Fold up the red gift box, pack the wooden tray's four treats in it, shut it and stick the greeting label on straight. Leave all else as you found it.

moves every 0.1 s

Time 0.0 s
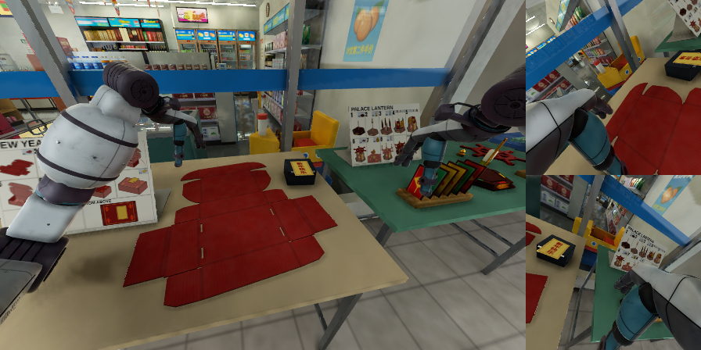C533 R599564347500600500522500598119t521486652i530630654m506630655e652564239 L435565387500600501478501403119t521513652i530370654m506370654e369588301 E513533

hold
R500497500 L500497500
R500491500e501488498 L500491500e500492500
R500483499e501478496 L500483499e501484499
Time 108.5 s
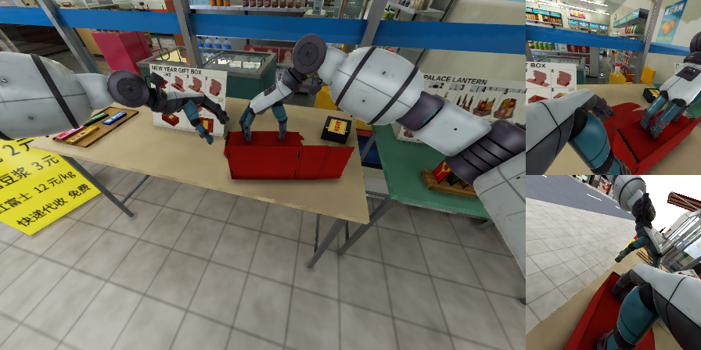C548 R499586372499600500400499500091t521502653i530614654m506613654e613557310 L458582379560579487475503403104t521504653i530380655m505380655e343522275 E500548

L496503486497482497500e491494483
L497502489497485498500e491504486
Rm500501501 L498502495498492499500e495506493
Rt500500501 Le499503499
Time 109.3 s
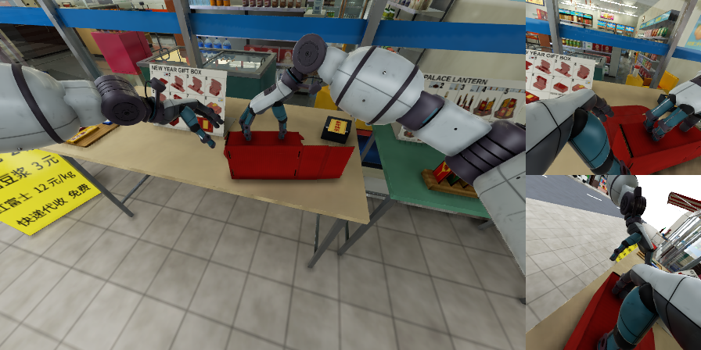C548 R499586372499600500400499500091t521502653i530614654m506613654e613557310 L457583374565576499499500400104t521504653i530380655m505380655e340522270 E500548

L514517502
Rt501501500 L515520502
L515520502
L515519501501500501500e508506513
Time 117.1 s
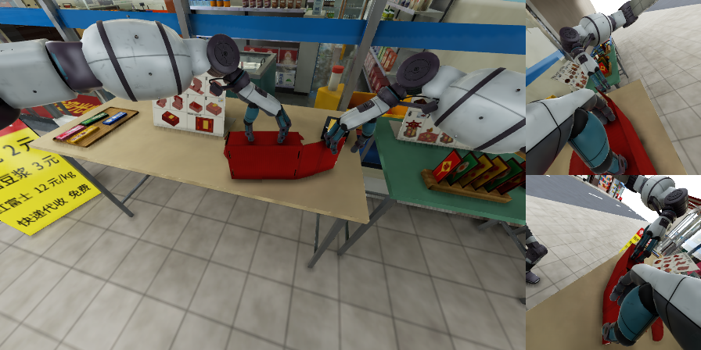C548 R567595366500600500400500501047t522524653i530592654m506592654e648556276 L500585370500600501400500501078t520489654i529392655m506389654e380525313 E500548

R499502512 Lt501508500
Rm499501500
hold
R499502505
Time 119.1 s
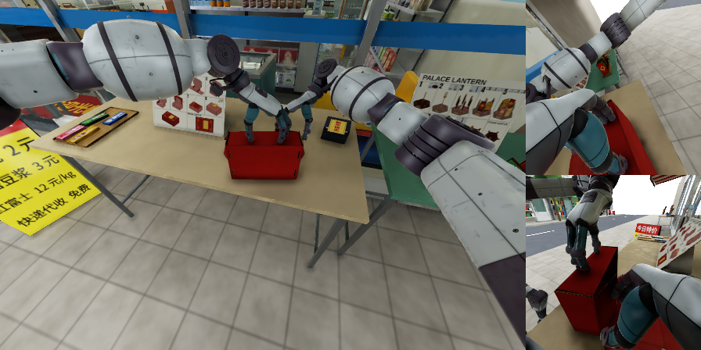C548 R529602394497585448400500505065t521516653i529602654m506601654e591560321 L500585370500600500400500501079t521489654i530392655m506387654e381525313 E500548

R500503501499500499500
hold
Ri501501500
R498505500498500500500i501500500 L497520500
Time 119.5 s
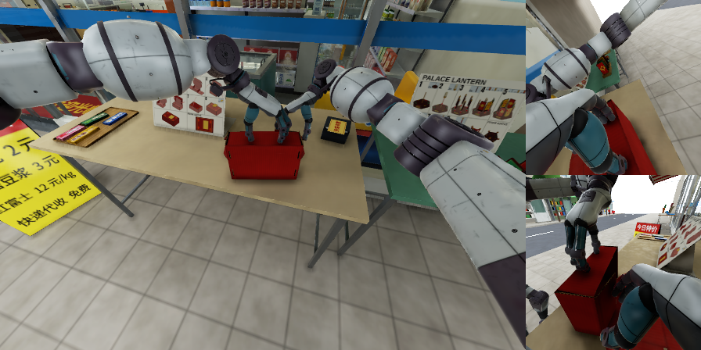C548 R529602394498585447400501506068t521515653i530605655m506601654e591560321 L500585371500600501400500501079t521489654i530392655m506387654e380525313 E500548

R492512494491502501500i501499500 L497515500
R487518487484503501500i501498500 L497511501
R490518483483502501500i500498500 L497510501
R497514482486500501500t500502500i500499500m500498500
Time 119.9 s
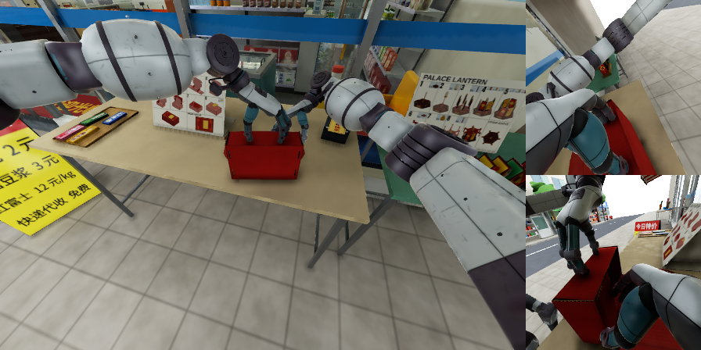C548 R525607388494574433400500509067t521515653i530603655m506601654e588565320 L500585370501600500400501502085t521493654i530391655m506386654e380525312 E500548

R502511483489499501500i500496500
R503509485492498501500t500504500i500497500m500499500
R503508488494497500500t501514499i500491499m500496499
R503507491t502524497i500484499m500492499
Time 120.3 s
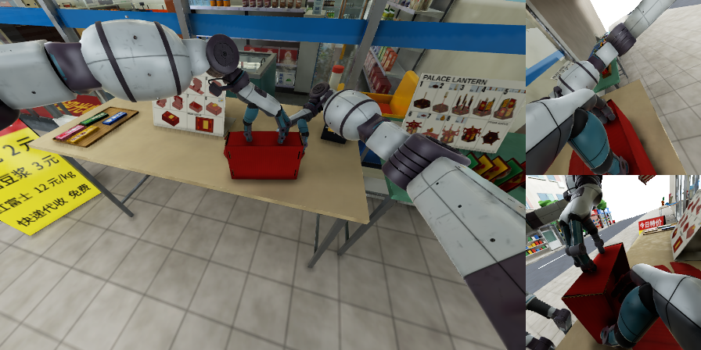C548 R526610382495566425400500507062t521518653i530602655m506599654e588570319 L500585370501600500400501502085t521494654i530391655m506386654e380525312 E500548

R501505496498498500500t501515498i500489499m500495499
R501503499499499500500t499493501i500499500m500500501
Rt499488501m500503501e501497501
Rt499488501i500503501 Le500499500
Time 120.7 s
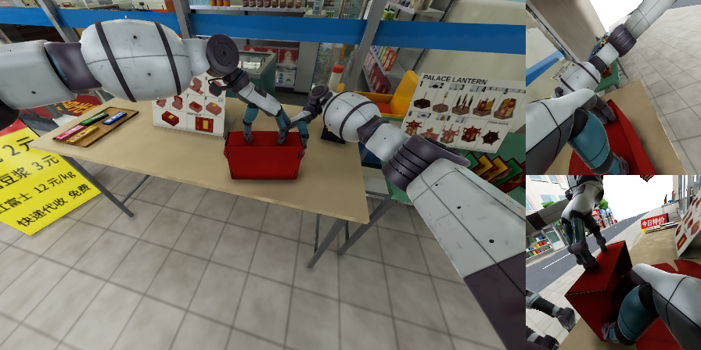C548 R526611380497564423400501505052t521522653i530595654m506595654e588570319 L500585370501600500400501502085t521494654i530391655m506387654e380525312 E500548

Rt500496500
Rt500501500
Rt501504500m500498500
R500503498500498500500t501506500m500495500
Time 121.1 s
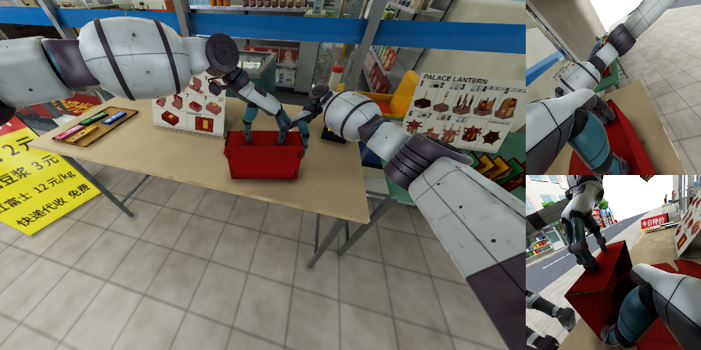C548 R526610379496564423400500505057t521519653i530598655m506596654e589569319 L500585370501600500400501502086t521495654i530391655m506386654e380524312 E500548

R501504495500496500500t500505500
R502504493500495500500t500504500m500495500
R502503493500495500500t500504500m500495500
R502503494500495500500m500495500 L498507501
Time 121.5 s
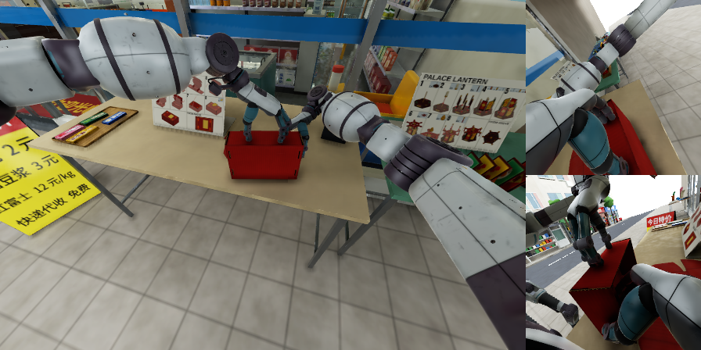C548 R527611377501565424400500499048t522525653i530598655m506589654e589570318 L500585370501600500400501502086t521495654i530391655m506386654e380524312 E500548

R503503495499495500500t500503500m500495500 L498505501
R503502495499495500500t500503500m500501500 L499505501
R503502496500495500500t500504500m500501500
R503501496500496500500t500504500
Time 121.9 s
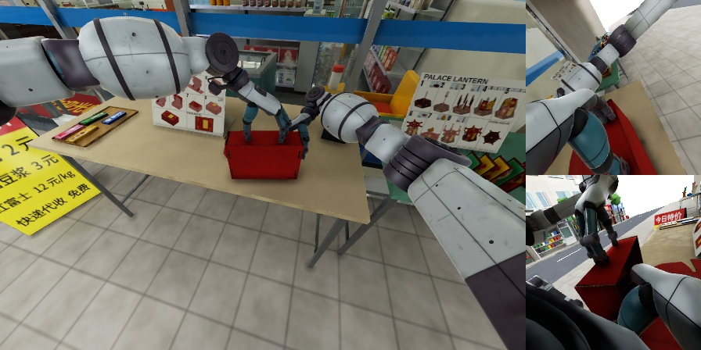C548 R528612375506564424400500492043t522529653i530597655m505588654e589570318 L500584370501600500400501502088t521496654i530389655m506386654e380524312 E500548

R503501497500497500500t500504500
R504501499t500504500 Lt500500499
R503501500t499503500
R503501501499502500500t499503500
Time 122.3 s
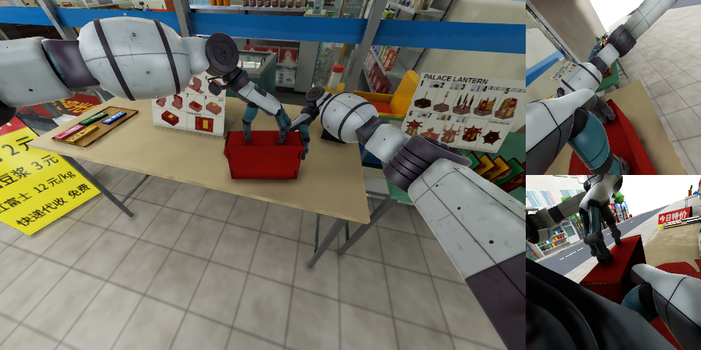C548 R529612374508565424401500490039t522534653i530598655m505589655e589570318 L500585370501600500400501502088t521496653i530389655m506386654e380524312 E500548

R503501502499504500500t500503500
R504501502500506500500t500503500m500499500
R504501501500506500500t500503500 Lt500501501
R503501501500507500500t500503500
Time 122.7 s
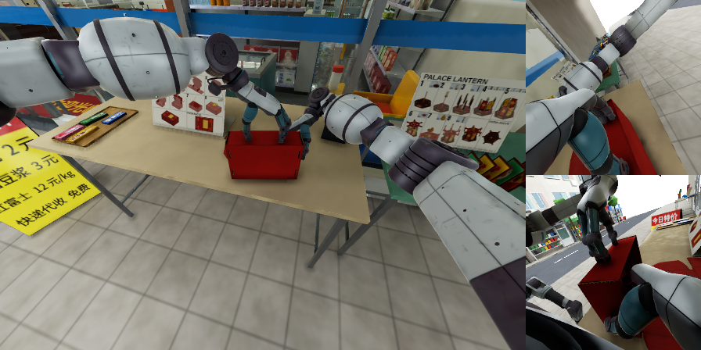C548 R530612374503564423400500496037t521537653i530598655m505590655e592571317 L500585370501600500400501502088t521496653i530389655m506386654e380524312 E500548

R503501502500507500500t500503500m500498499e513499494
R503501502500507500500t500503500
R503500502500507500500t500503500m500498499
R502501502500507500500m500499499 Lt500497500i500501500m500502500
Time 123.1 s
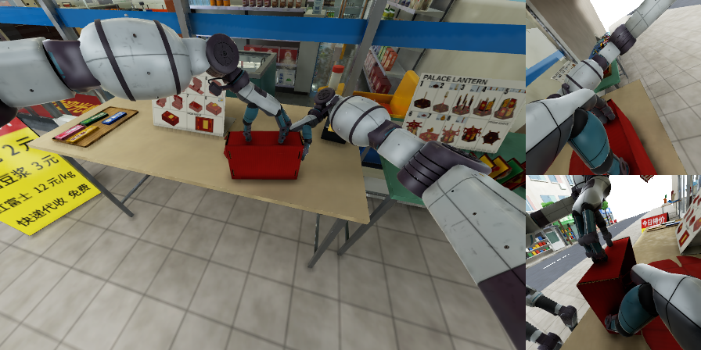C548 R531612375495564423400500507033t522541653i530598655m505591655e597572314 L500585370501600500400501502089t521496654i530389655m506386654e380524312 E500548

R502501502500506500500t500503500 Lt500494500i500502500m500503500
Li500503500
Rt500499500i500498500m500499500 Lt500495500i500502500
Rt501509497i500491499m501495499 Lt501498500i500501500
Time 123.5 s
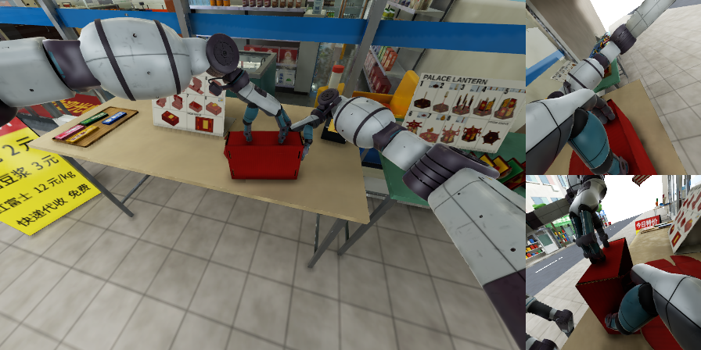C548 R531612375491564424401500512032t522543653i530598655m505592655e600573313 L500585370500600500400500502086t521494653i530389655m506387654e380524312 E500548

Rt502520492i500483497m501491498 Lt501500500m500501500
R500500501500501500500t503526490i500480496m501489497 Lt500501500i500499500
R500500502500505500500i500487497 Lt500502500
R501499502500509500500t503523491i500487498m500492498
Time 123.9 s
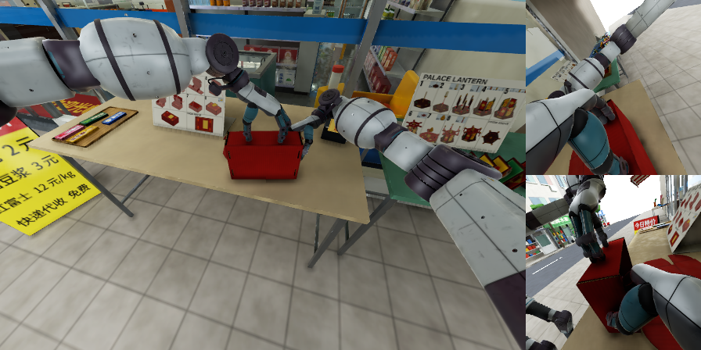C548 R531612375489564424401501515019t522548651i530588654m506587654e601573312 L499585370501600500400501501085t521495653i530390655m506388654e380524312 E500548

Rt503523491m500492498 Lm500499500
Ri499488497m500491497
Rt504523491i499487497m500489497 Lt500501500
hold
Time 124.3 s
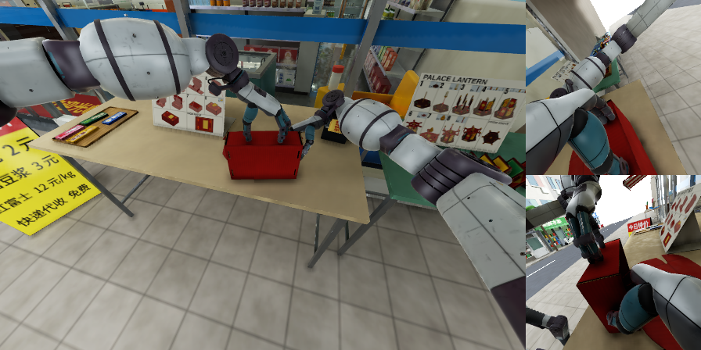C548 R532612375485564425402501520017t521549651i530586654m506587654e604574310 L499585370501600500400501501086t521495653i530390655m506388654e380524312 E500548

hold
R499500502500506500500
R500500502500510500500 Lt500501500i500497500
Rt504523491m500490497
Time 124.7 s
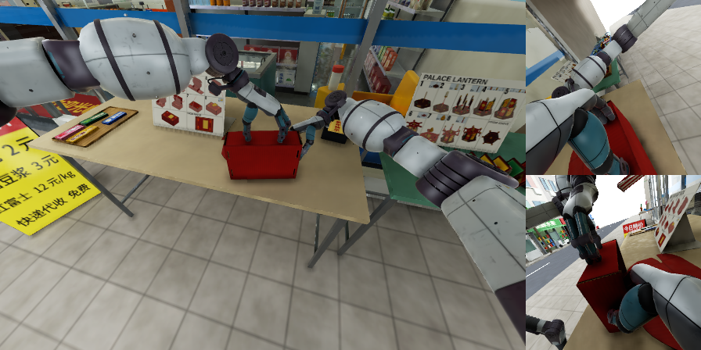C548 R532612375480564426404501527010t522552651i529581653m506585654e607574308 L499585370501600500400501501087t521497653i530390655m506388654e380524312 E500548

Rt504521491m500489496
R499500502500501500500
Rt504521491i500494498
hold
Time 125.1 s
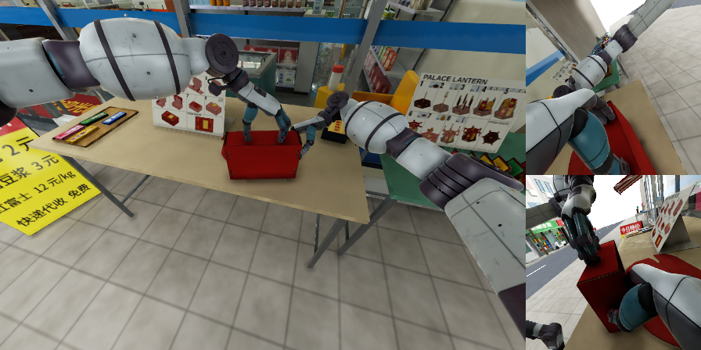C548 R532612375479564426404501528009t521553651i529580653m506584654e608575307 L499585370501600500400501501088t521497653i529389655m506388654e380524312 E500548

R498500502500499500500
R495499503500493500500
R493499504500488500500
R493499503500487500500
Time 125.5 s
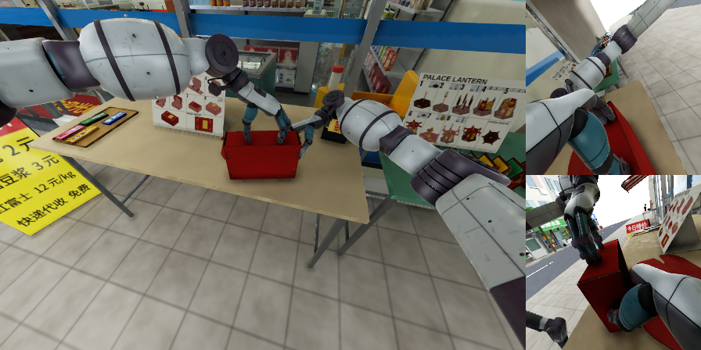C548 R531612376483564425402500522009t521553651i530580652m506584653e602574311 L499585370501600500400501501088t521497653i529389655m506388654e380524312 E500548

R494499501500487499500
R495499500500488499500e477490514
R496499499500488500500t504522491
R497499499500489500500m500491498
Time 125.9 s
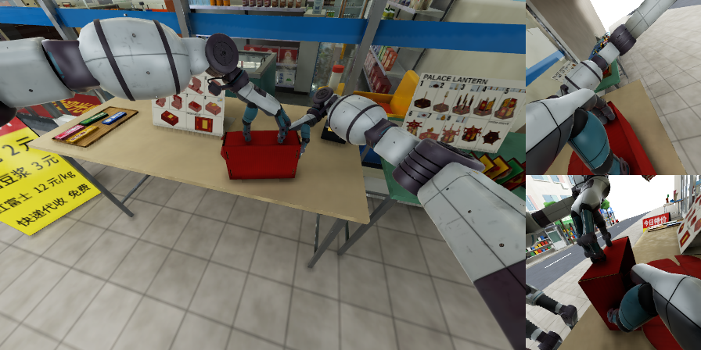C548 R530612376497564423400500504008t522553651i529580652m506582653e593571316 L499585370501600500400501502088t522497653i530389655m506388654e380524312 E500548

R497499499500491499500i500494499
R498499499500495499500i500493499
Rt503523490m501491497
R499499499500499500500i500492498
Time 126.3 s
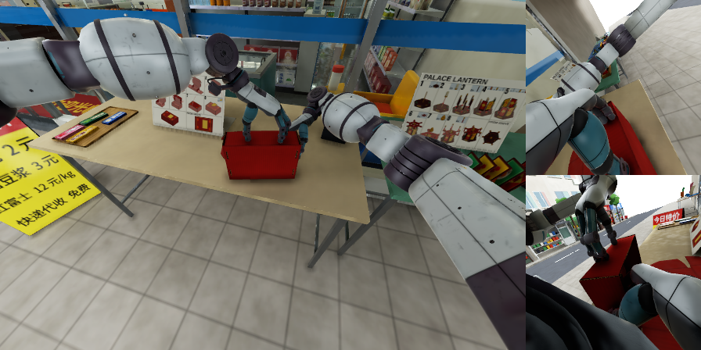C548 R530612376505564424400500494007t522553652i529580653m505581653e589570318 L499585370501600500400501502088t522497653i530389655m506388654e380524312 E500548

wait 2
Rt501512496i500496499m500496499
R499500501t500500499i500500501m499500500
Rt500499500i500501500m500501500
Ri500501500
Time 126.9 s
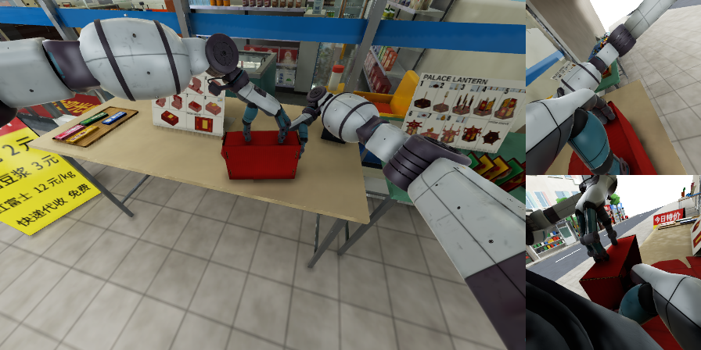C548 R530612376505564424400500494010t522550652i529581654m505581653e588570318 L499585370501600500400501502089t521497653i530389655m506388654e380524312 E500548

Rt500501500i500501500m501501500
Rt500501499i500502500m500502500
Rt500497499i500505500m500505500
R500500500t500485500i500511501m500509501
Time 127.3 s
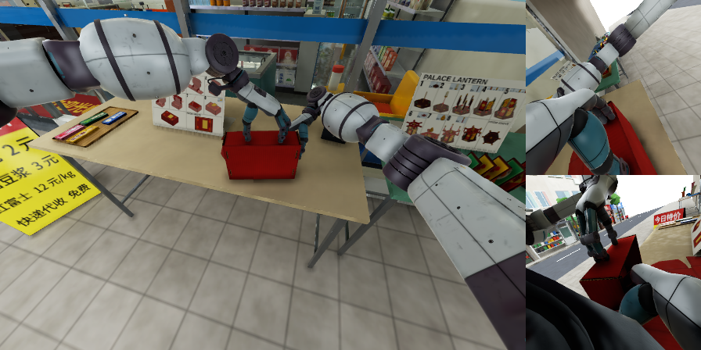C548 R530612376505564424400500493016t522548652i529584653m505584653e588570319 L499585370501600500400501502089t521497653i530389655m506387654e380524312 E500548

Rt500475500i500514501m500512501
Rt500476501i500514501m500513501
Rt500483500i500513500m500512500
Rt500489500i500512500m500512500
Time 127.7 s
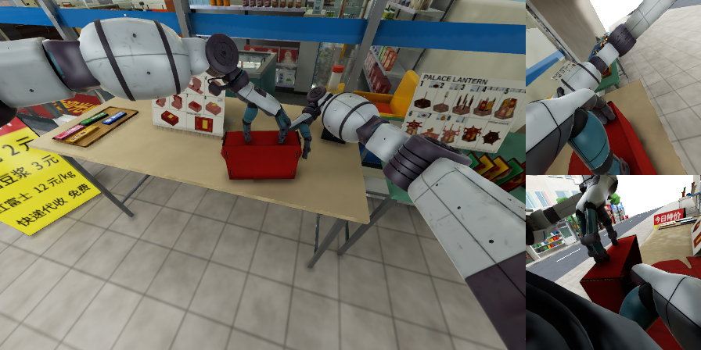C548 R530612375505564424400500493058t522522653i529601655m505599654e589570318 L500585370501600500400501502089t521497653i530389655m506387654e380524312 E500548

Rt500490500i500512500m500511500
Rt500489500i500511500m500511500
Rt500489501i500511500m500511500
Rt500489500i500510500m500511500
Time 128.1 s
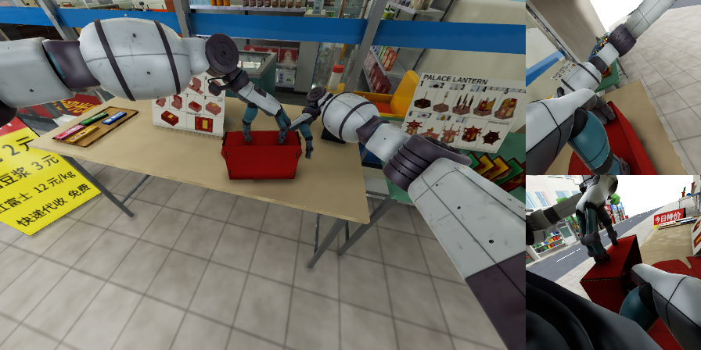C548 R530612375505564424400500493082t522510653i530615655m505612654e589570318 L500585370501600500400501502089t521497653i530389655m506387654e380524312 E500548

Rt500489500i500510500m500511500
Rt500491500i500505500m501509500
Ri500503500m501504500
hold
